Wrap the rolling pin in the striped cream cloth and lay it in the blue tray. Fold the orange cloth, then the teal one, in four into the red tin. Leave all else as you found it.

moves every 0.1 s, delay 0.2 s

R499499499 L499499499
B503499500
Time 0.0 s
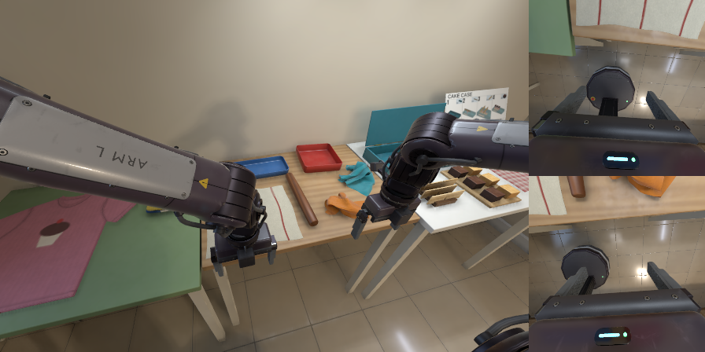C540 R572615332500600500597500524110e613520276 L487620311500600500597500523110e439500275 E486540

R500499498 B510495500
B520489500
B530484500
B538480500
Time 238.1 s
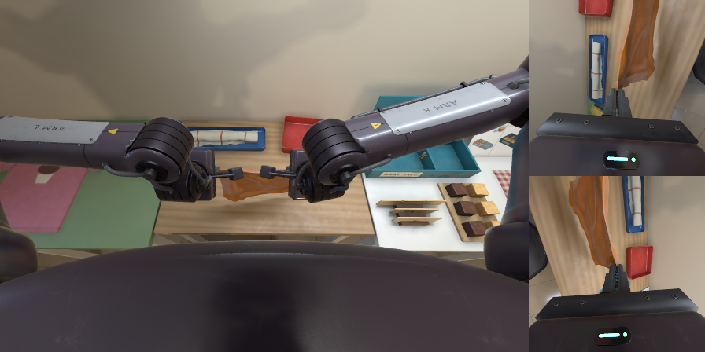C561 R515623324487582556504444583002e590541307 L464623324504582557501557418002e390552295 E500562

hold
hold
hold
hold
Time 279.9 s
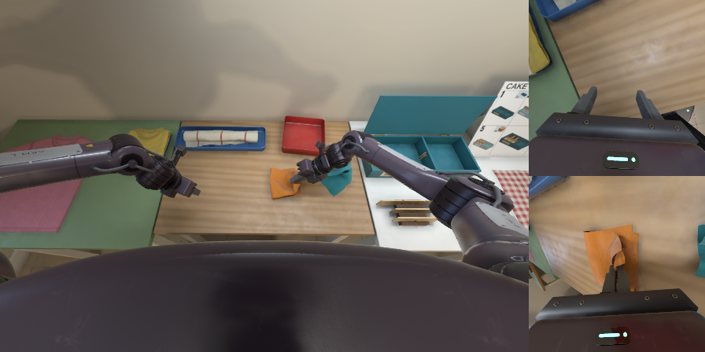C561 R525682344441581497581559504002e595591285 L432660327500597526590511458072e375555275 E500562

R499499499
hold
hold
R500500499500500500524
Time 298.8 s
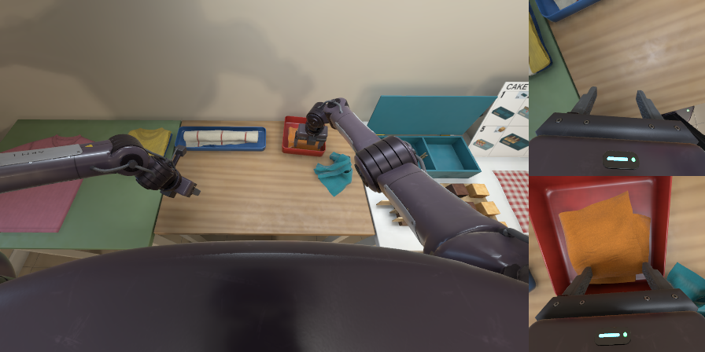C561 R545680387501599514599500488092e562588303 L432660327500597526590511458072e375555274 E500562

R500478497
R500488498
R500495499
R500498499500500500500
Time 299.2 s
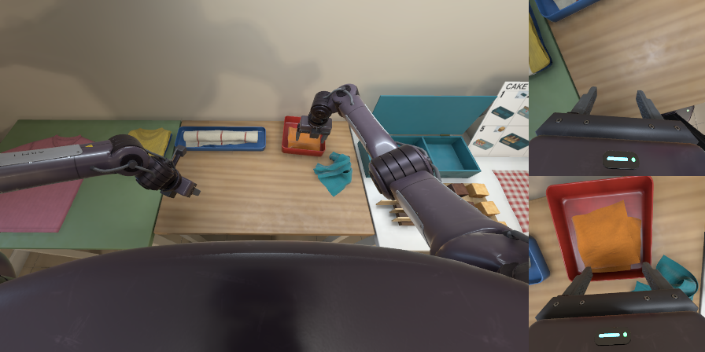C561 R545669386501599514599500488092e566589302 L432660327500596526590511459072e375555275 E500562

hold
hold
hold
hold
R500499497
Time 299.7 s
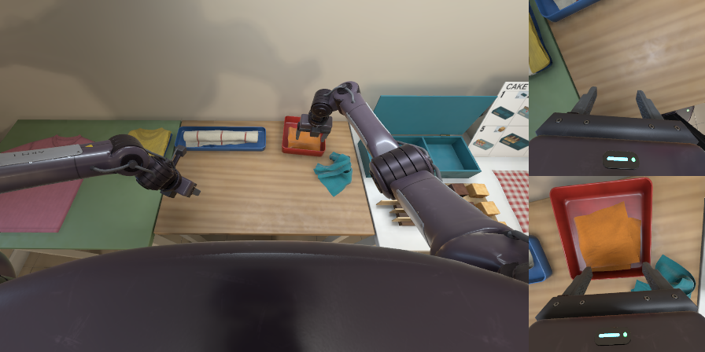C561 R545668386501599514599500488092e566589302 L432660327500596526590511458072e375555275 E500562

hold
hold
hold
R498500496500491499460 L507500499499497500466
R494500494500481498460 L515502499499495499500
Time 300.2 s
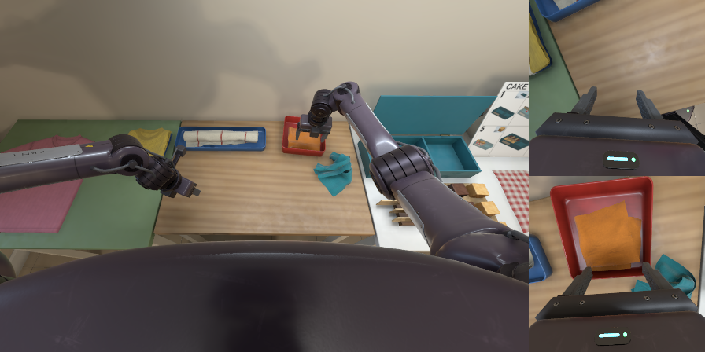C561 R544668386501599514599500489092e566589302 L432660327500596526590511458072e375555275 E500562

R491500492500474497460 L523504499499493499500
R489500491500469497500 L527504499499492499500e518506527
R488501490499466497500 L528504498499491498500
R488500490499465497460 L528504499499491498500
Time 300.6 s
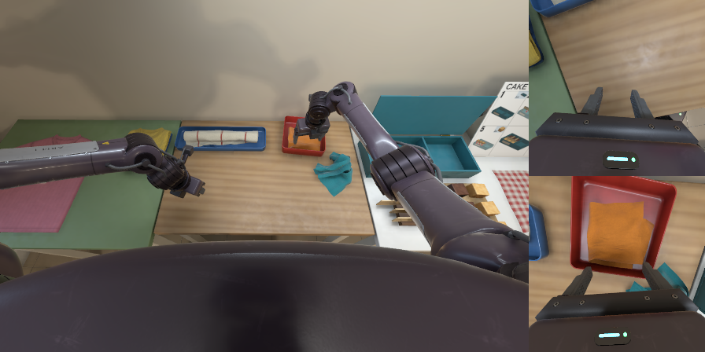C561 R540669383500599514596496526080e567589301 L440662327499597524594509468038e381557283 E500562

R487500489500465497472 L527504498499491498500
R488500489500466496500 L527504498499491498500
R488500489500466496500 L528504499499491499500
R487500490500466497500 L528505499498491499500e525509521
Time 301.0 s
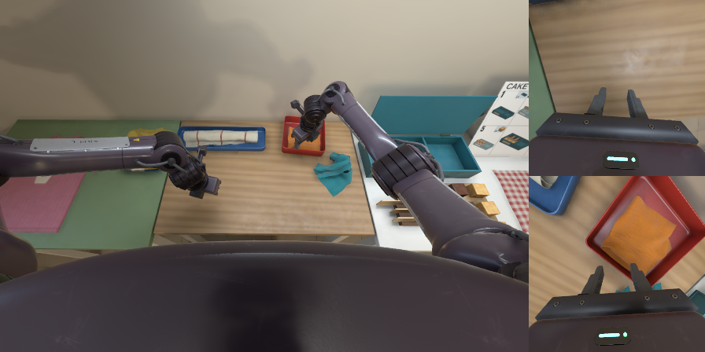C561 R535669379499599513569491572037e567588302 L452664326499597523598505481038e389561292 E500562

R488501490499466497500 L528505499498491498500e524508518
R488501490499466496500 L528504499499491498500e524510515
R488500489500466496500 L527504498499491498500e524511513
R487500489500466497500 L527504498499491498500e524511512
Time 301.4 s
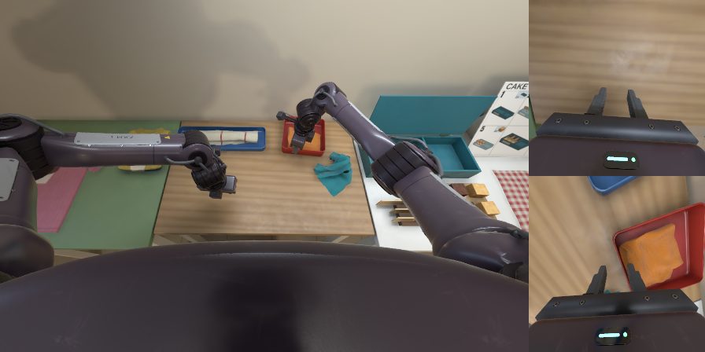C561 R529670376498599511522490597037e566587303 L465667326498598520600502495038e399566299 E500562

R488500490500466497500 L528504498499491498500e525511511
R488500490500466497500 L528504499499491498500
R488500490499465496500 L527504499499491498500
R487501490499465496500 L527505499499491498500
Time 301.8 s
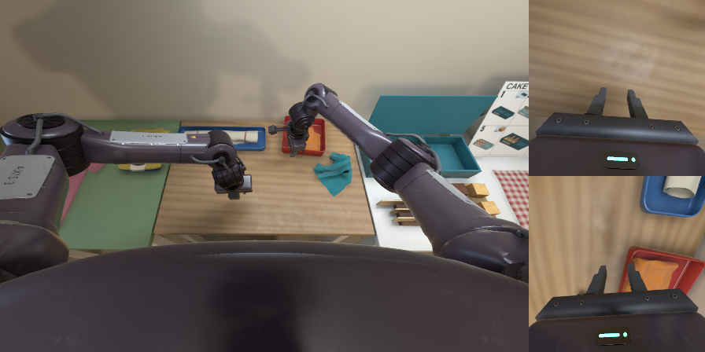C561 R523671372497599510470490595037e566586304 L477668326499598518600500510038e410571304 E500562

R487500490500466496500 L527505499499491498500
R488500489500466497500 L528504499499492498500e522523497
R489500489500466497500 L527503499499492498500e520534489
R489500490500468497500 L524504498499492498500e519535486
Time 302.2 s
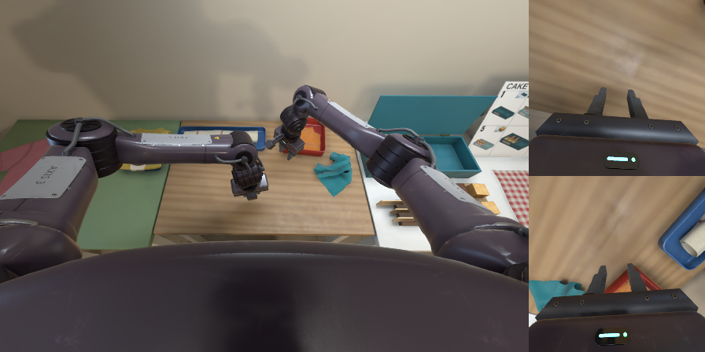C561 R518672368499600508425494566037e563584305 L489671326499599516597497523038e420578305 E500562

R491500492500476497500 L518504499499493499500e517525489
R493500495500484498500 L512502499499496499500e513515493
R497500497500492499500 L507500499500498499500e506507497
hold
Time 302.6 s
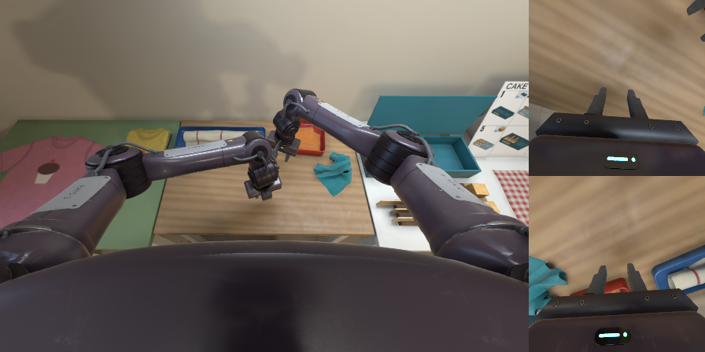C561 R513672365500600507406497533037e561582306 L498673326500599514594496533038e427590300 E500562

L500499499
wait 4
L500499500
hold
hold
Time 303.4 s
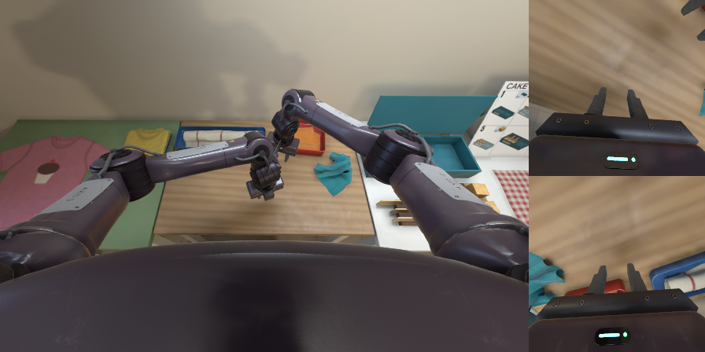C561 R513672365500600507405498531037e561582306 L498673326500599514594495533038e427590300 E500562

hold
B500497500
B500487500
B500474500
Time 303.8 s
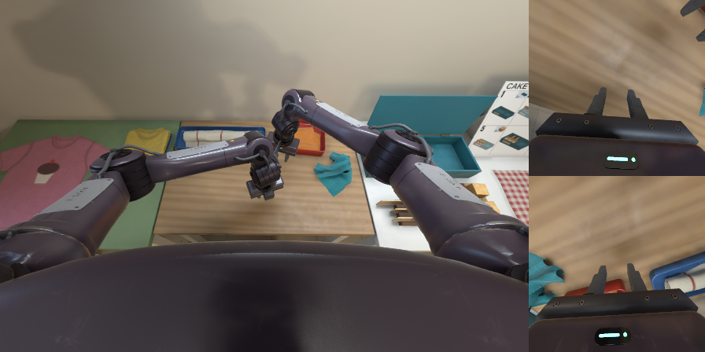C561 R514672365500600507405498531037e562582306 L498672326500599514594495533038e428590300 E500562

B500462500
B499453500
B499447499
B499445499
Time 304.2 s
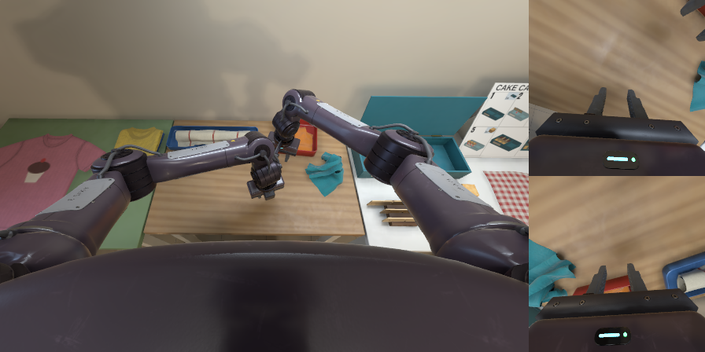C561 R515672365500600507405498531037e563582306 L499672326500599514594495533038e429590300 E500562

B500448500
B500455501
B500464500
B499475500
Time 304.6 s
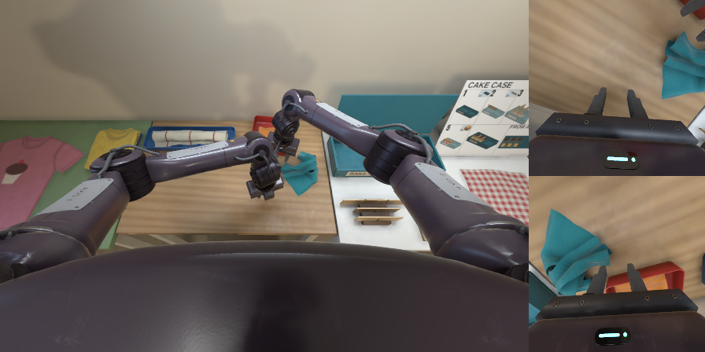C561 R513672365500600507405497531037e560582306 L497672326500599514594496533038e426590300 E500562

B500488500
R497498498
hold
hold
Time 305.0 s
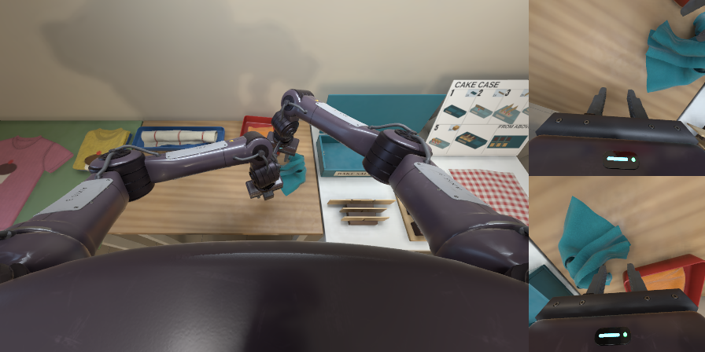C561 R512672365500600507405497531037e559582307 L497672326500599514594495533038e425590300 E500562

hold
hold
hold
hold
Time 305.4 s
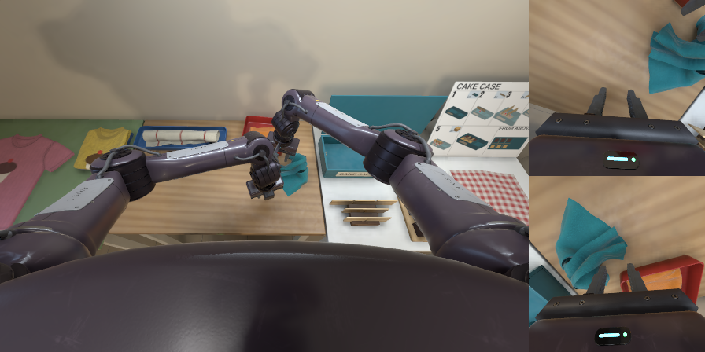C561 R513672365500600507405498531037e562582306 L498673326500599514594495533038e427590300 E500562

hold
hold
R497511499497498499500
R495522500495497497500
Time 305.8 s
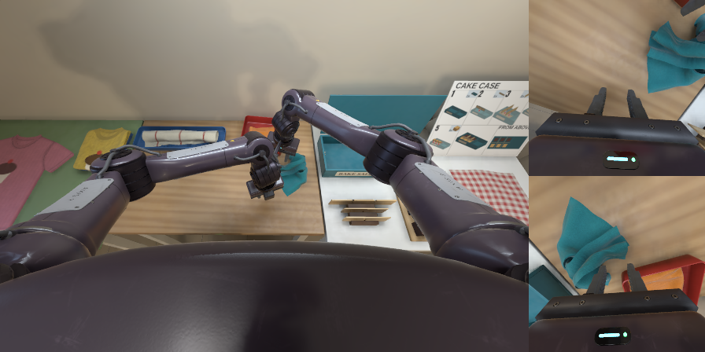C561 R513672365500600507405498531037e561582306 L498672326500599514594495533038e427590300 E500562

R495520500496497497500
R496513502498498498500
R498510504499499499500e455494496
R499512498499499499500e456494493
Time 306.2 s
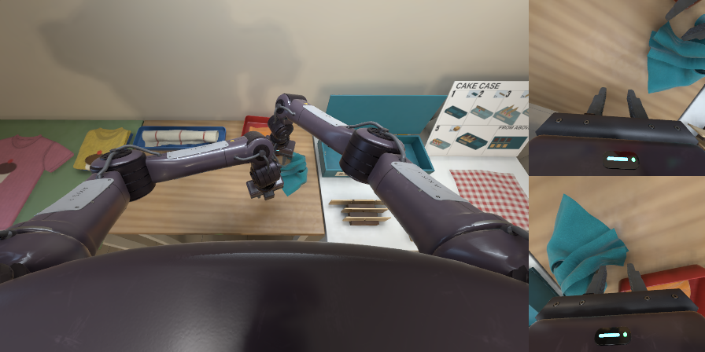C561 R511681366503600501404503527037e545581306 L498673326500599514594495533038e427590300 E500562

R501517491498499499500e475500493
R502515492e496506496
R504508494
hold
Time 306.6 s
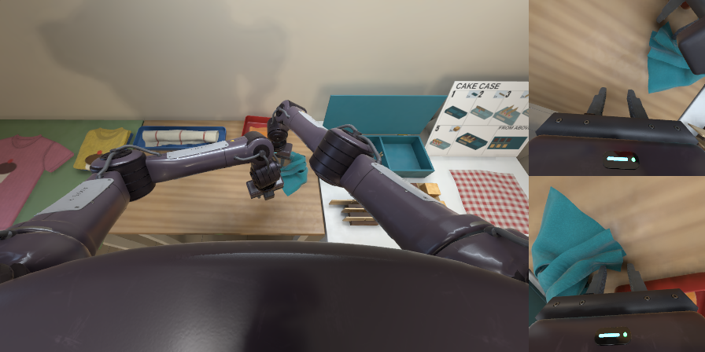C561 R511687366504600499404504526036e534581305 L498672326500599514594495533038e428590300 E500562

hold
hold
R503502498500500499463
Re505505499
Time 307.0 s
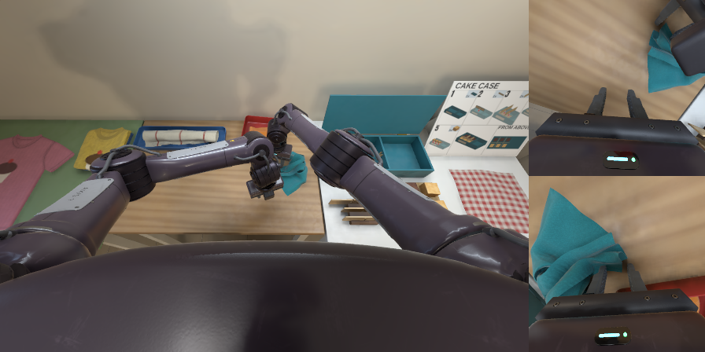C561 R510687366504600499403504526037e534581305 L498672327500599514594495533038e427590301 E500562

hold
hold
hold
R504502497
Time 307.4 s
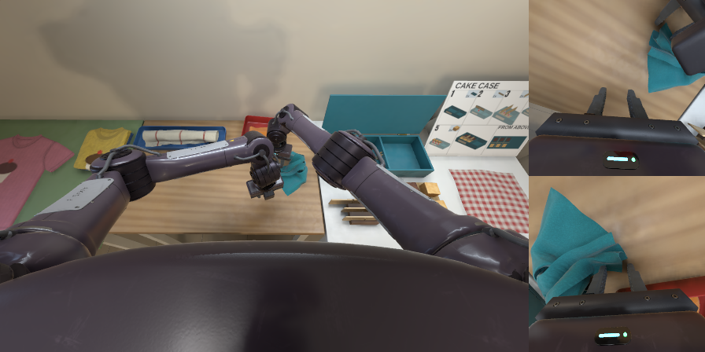C561 R510687367504600499403504525025e535582305 L498672327500599514594495533038e427590301 E500562

hold
hold
hold
hold
hold
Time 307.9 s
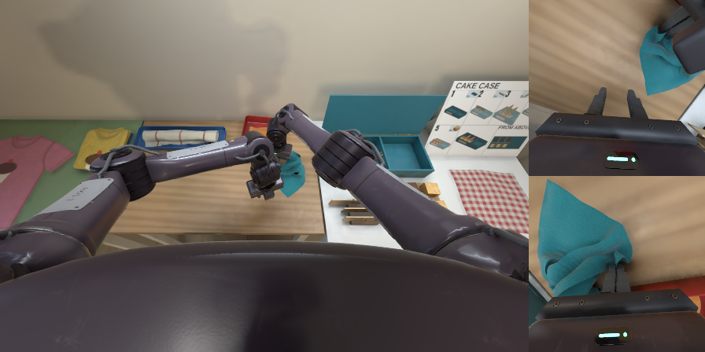C561 R511687366505600499403505526002e535582305 L498672327500599514594495533038e427590301 E500562

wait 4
R502501497
R502494497e512506500
R501486496e523510500
R502481496e522508500
R503482496
R502488497
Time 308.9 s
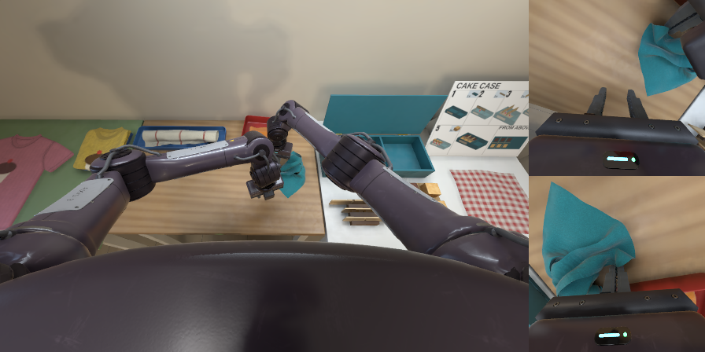C562 R511682365505600499403505526002e543585304 L498672326500599514594495533038e427590300 E500562

R500495497
hold
hold
R506495499500504501500 L511501503499495500500e514509496
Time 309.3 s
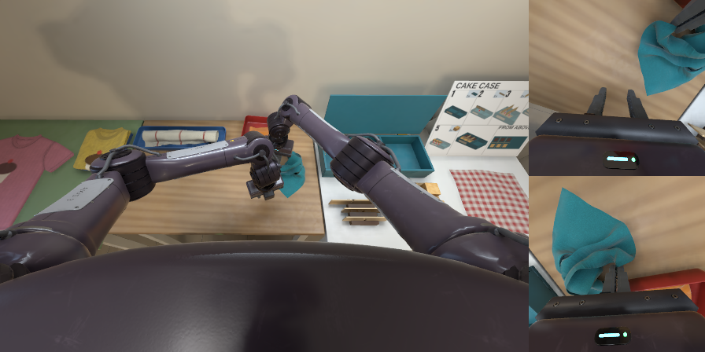C561 R511680365505600499404505526002e545586304 L498672326500599514594495533038e427590300 E500562

R512491500499509502500 L523504506498490499500e528517491
R517490501499511502500 L530506507497488499500e535518490
R518489501499511502500 L533506508497486499500e539512492
R518488501499512502500 L533506508497485499500e541505495
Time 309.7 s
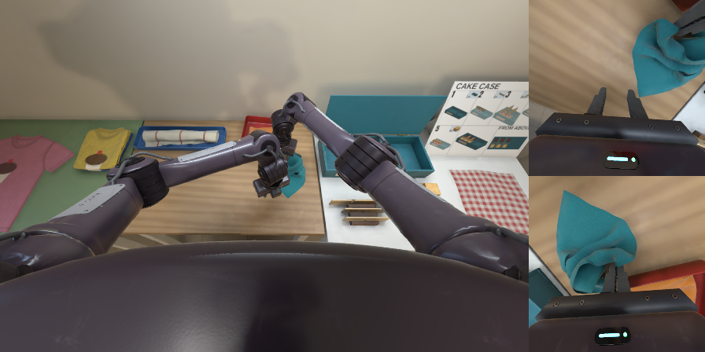C561 R515677366502600498407503536002e549586305 L507674329500599511589495545038e437596297 E500562

R517488501499512503500 L532505509497486498500e539499497
R514491501499510502500 L527504507498489498500e533498497
R510492500499508501500 L520503505499491499500e526498496
R505494499 L510501502
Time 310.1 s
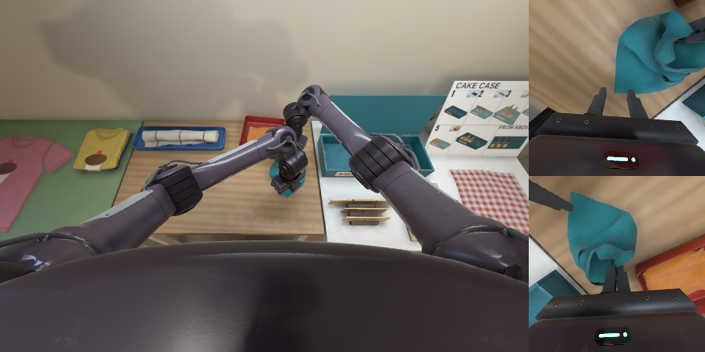C561 R522673368498600496414500552002e555586305 L520677333500600506578497562038e453597295 E500562

R501497498500501500500
hold
hold
L499500499500499500500
